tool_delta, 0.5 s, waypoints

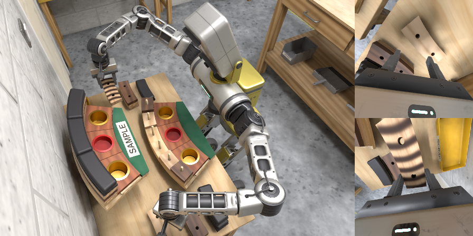R -321 892 835, 0 100 -1, -93 -1 -36, 54. L -26 986 250, 0 100 1, -86 0 51, 69. Base. Camera 1052, 0 81 58, 100 0 0

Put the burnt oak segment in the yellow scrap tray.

R472617535494500500490 L517517506500501424500 B500500500
